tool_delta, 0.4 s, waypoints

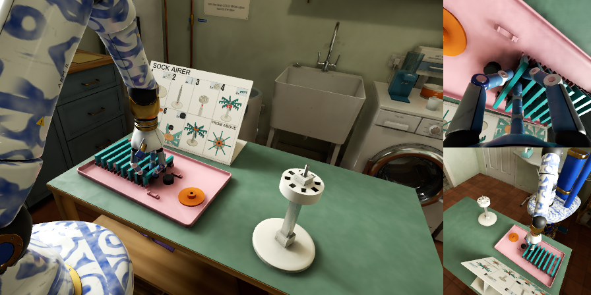R -177 470 600, 0 100 0, -89 0 46, 18, tips 0 -16 147, 15 9 147, -15 9 146. Camera 514, 4 53 85, 100 -8 0

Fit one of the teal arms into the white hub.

R501501500500500500491t500505498i492495497m506496498
